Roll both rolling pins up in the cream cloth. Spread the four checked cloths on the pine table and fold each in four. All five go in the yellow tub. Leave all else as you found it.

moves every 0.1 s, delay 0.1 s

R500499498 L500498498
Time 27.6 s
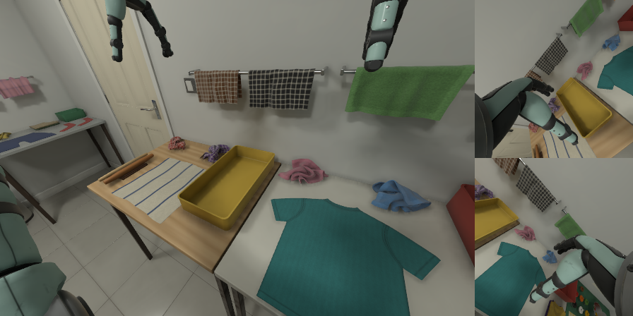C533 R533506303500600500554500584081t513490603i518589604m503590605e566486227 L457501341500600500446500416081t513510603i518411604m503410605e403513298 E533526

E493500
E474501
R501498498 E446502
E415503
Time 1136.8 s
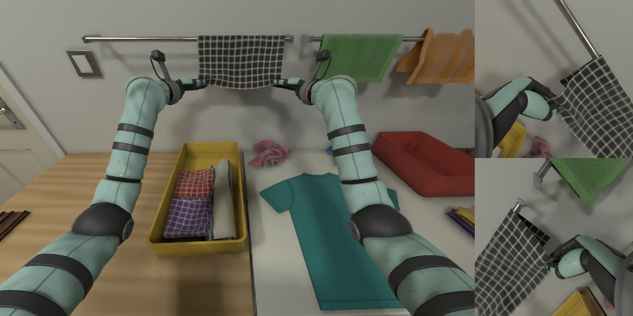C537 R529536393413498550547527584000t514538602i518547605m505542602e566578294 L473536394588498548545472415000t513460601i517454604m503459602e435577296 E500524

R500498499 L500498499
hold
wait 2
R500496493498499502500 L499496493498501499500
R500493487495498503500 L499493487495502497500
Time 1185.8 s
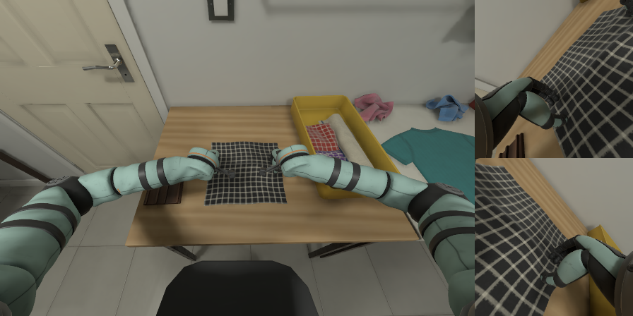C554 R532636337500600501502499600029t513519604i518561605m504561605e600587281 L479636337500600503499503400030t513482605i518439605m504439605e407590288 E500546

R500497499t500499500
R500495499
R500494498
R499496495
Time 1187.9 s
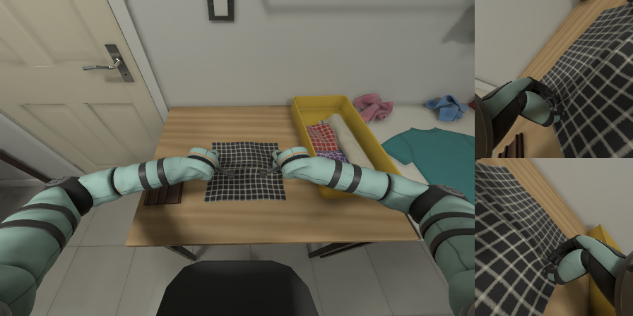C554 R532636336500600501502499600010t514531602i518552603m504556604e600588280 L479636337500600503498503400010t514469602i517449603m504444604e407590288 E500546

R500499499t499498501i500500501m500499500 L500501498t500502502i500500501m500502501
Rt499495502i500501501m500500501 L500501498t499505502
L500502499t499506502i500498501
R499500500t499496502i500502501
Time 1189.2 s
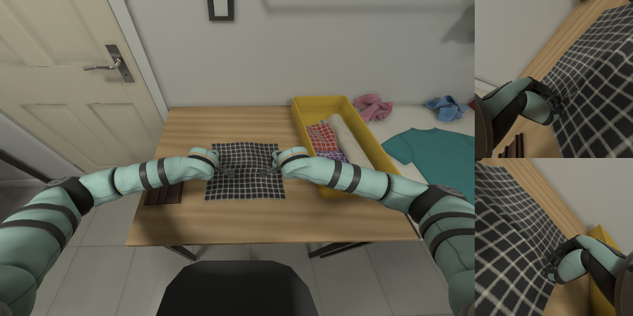C553 R532636336500600501502499600014t513526604i517553605m504554605e600588281 L479636338500600503499503400010t513470603i518447604m504446604e407590289 E500546

Rt500497501i500503501m500501501 L500502499t500507502i500499501m500499501
Rt500497501 Lt500500501
R500501499m499501500 Lt501494499i500504499m500502500
Ri501502500 Lt501490497i500506498m500503499
Rt500501500i501499500m500499500 L499502499t501489497i500507498m500504499
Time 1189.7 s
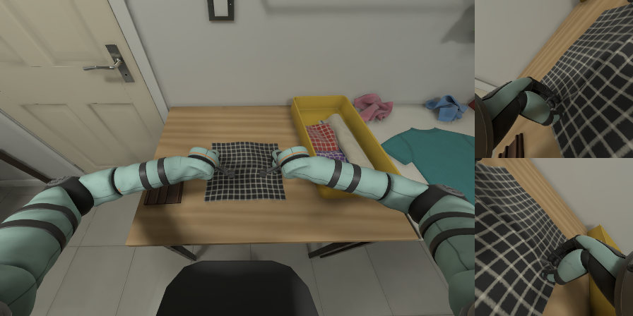C554 R532636336500600501502499600018t513524604i517555606m503555605e600588281 L479636337500600503499503400011t513470603i517447605m504446605e407590289 E500546

Rt500505499i500496499m500497499 Lt501490497i500506498m500504499
Rt501512497i499491498m501495499
R500500499t502518494i499488496m500494498 Lt500496499
R500500499t502517494i499489496m500494498 L500501499t500496498i500504499m500501500
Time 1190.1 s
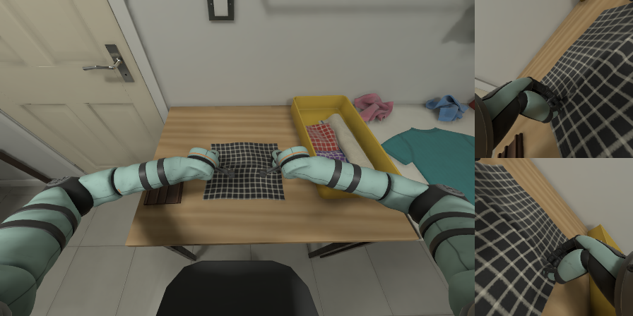C554 R532636336500600500502500600007t513531603i517549604m504552604e600588280 L479637337500600503499503400000t514462601i518451603m504450603e407590288 E500546

R500500499t501513494i500491496m500495498 Lt500495498i500505499m500502500
R500500499t501511496i500492497 Lm500501500
Rt501509497i500493498
R500500500t501507498i500494498m500498500 Lt500496498i500504499
R500501500t500505498i500494498 Lt500497500i500503500m500500501
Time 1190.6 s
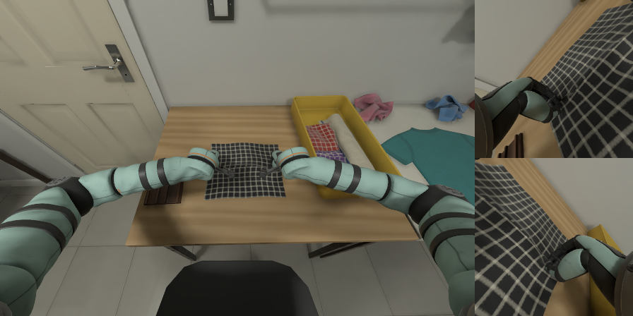C554 R532636336500600501502499600000t514535602i518548604m503548603e600588280 L479637337500600503499503400000t514463601i518451603m504451603e407590288 E500546

Rt500506498 L500502499t500496499
Lt501489496i499508498m500503500
Rt501509497i499492498m500497499 Lt501486493i499510496m500504498
Rt502517492i499487495m500494498 L500502499t502484492i499512495m500505498
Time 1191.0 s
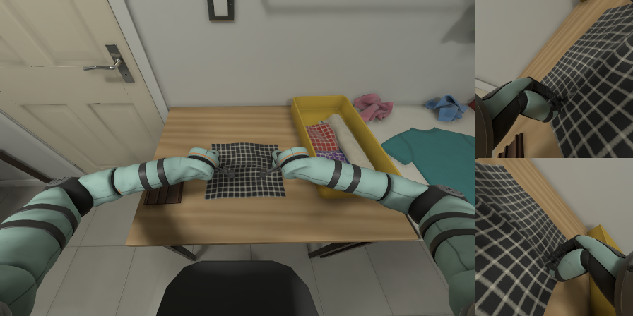C554 R532636336500600501502499600000t514535602i518547604m503548604e600588281 L479636338501600503499503400000t514463602i518452604m504453604e407590288 E500546

Rt503522489i499484493m501493497 Lt502481490i499514494m500505498
Rt503525486i499482491m501492496 Lt503477487i499517492m500506497
R500500499t504526485i499481490m501492496 Lt503476486i499519491m500506497
L500502499i499519491
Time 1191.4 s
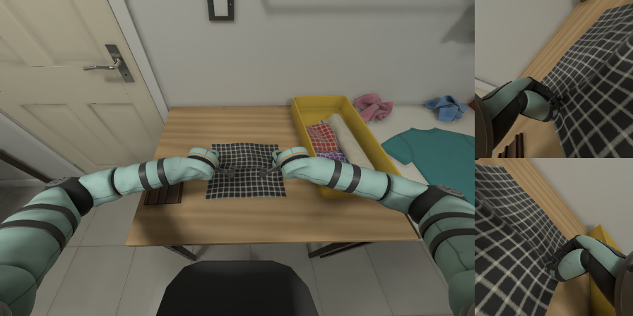C554 R532636336500600501502499600000t512535602i515547604m504546604e600588281 L479636337501600503499503400000t515461602i519452604m504455603e407590288 E500546

R500501500t504526485i500480490 Lt502476486m500505498
Rm500491496
Rt503527485 Li498520490
Li498521490m501506497
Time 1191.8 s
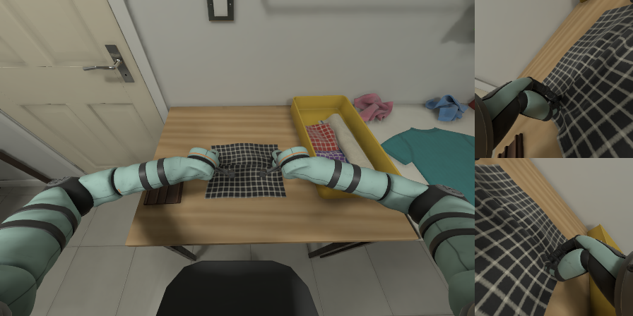C554 R532636336500600501502499600000t514535602i518547604m505546604e600588281 L479636337501600503499503400000t514459601i518450605m503456603e407590288 E500546

Ri498480490
hold
Ri498479490
hold
Rm499491495
Rt503528484
R500500499 L500501499
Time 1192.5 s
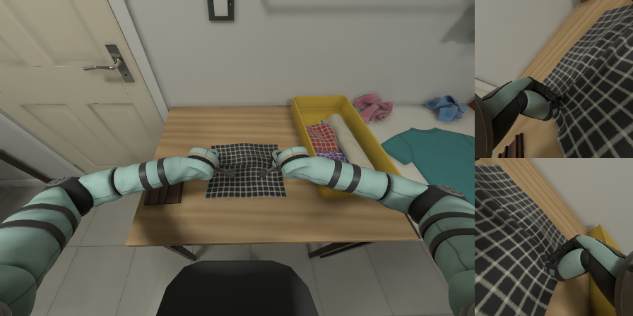C554 R532636336500600501502499600000t514535603i518547605m505546604e600588281 L479636338501600503499503400000t515459601i518450605m504455603e407590288 E500546

Rm500491495 L500500499
R500499500 L500499499
R500497499 L500498498
R500496499 L500497498
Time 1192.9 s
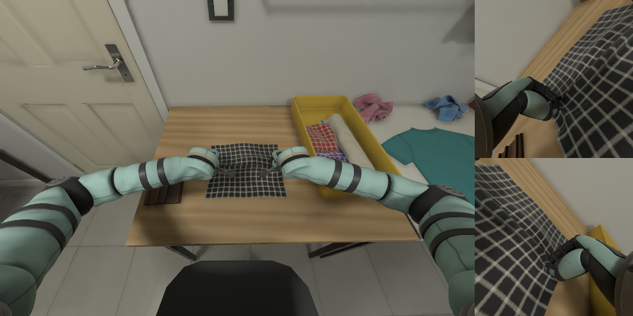C554 R532636336500600501502499600000t514535603i518547605m504545604e600588280 L479636337500600503499503400000t515459601i518450605m504455603e407590288 E500546

R500494499 L499495499
R500492499 L499492499
R500491499 L500491499
R500490499 L500489499
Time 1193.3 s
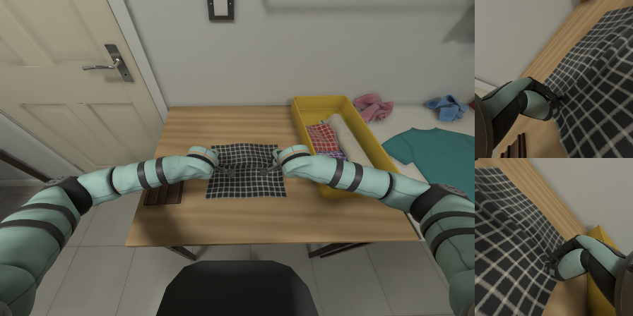C554 R532634336500600501502499600000t514535603i518547605m504545604e600587280 L478635337500600502499502400000t515459601i518451605m504455603e407590288 E500546

R500488499 L500488499
R500487499 L500487499
R500487499 L500487499
R499492499 L500492499
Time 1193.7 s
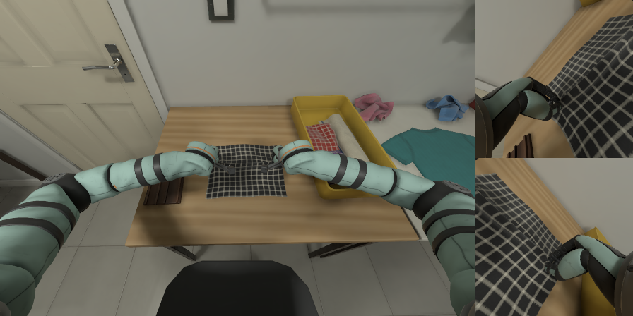C554 R532629336500600501502499600000t514535603i518547605m504545604e601585281 L479630337500600503499503400000t515459601i518451605m504455603e406588289 E500546

hold
hold
hold
R500495499 L500495499
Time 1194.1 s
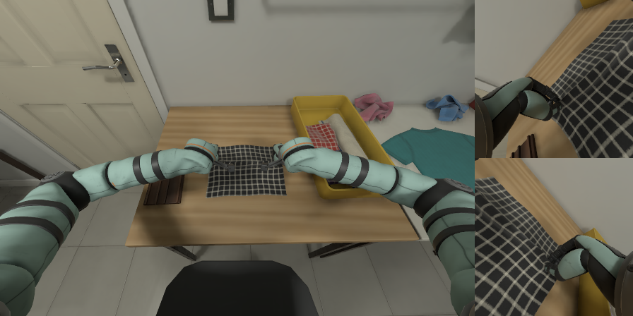C554 R532628336500600501502499600000t514535603i518547605m504545604e601585282 L479628337500600502499502400000t515459601i518451605m504455603e406587289 E500546

R500492499501500500500 L500492499
R500488500502500500500 L500488500501500500500
R500485500502500500500 L500485500
R500484501502500500500 L500483500501500500500
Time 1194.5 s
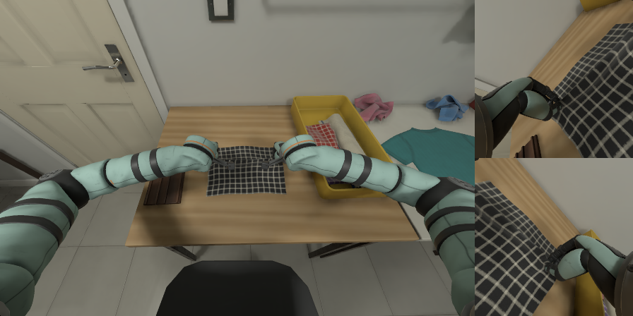C554 R532624336500600502502498600000t514535603i518547605m504545604e601584282 L479624337500600503499503400000t514459601i518451605m504455603e406586290 E500546

R500483501502500500500 L500483500502500500500
R500482501503500500500 L500483501502500500500
R500481501503500500500 L500481501502500500500
R499480501503500499500 L500480501503500500500t503477486
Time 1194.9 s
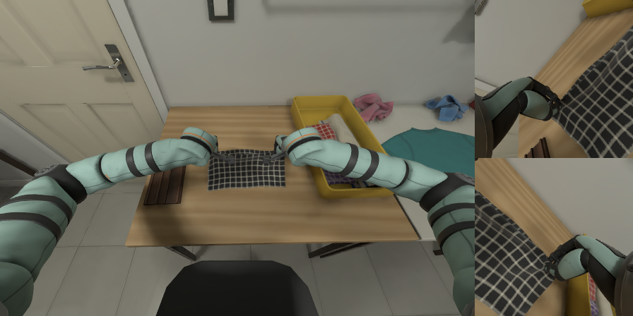C554 R532617337500600506502494600000t514535603i518547605m504545604e602581283 L479617338500600506499506400000t514459601i518451605m504455603e406584292 E500546

R499480502503500499500 L499480502503500501500
R500479503503500500500 L499479503503500500500e500488506
R500479503503500500500 L500479503504500500500i498522490
R500480504503500500500 L500480504504500500500
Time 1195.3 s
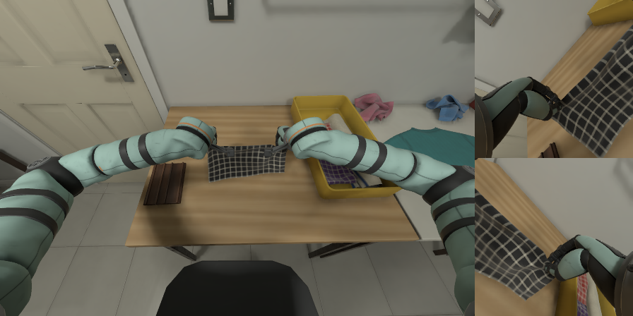C554 R532608339500599511501489599000t514535603i518547605m504545604e602577285 L479609339500599510498510401000t514459601i518451605m504455603e406579294 E500546

R500481505504500500500 L500481505504500500500
R500482507504500500500i498478489e500490504 L500482507504500500500i498522489m500507497
R500483508504500500500 L500483508504500500500
R499485507503500500500 L500486507503500500500t503476485
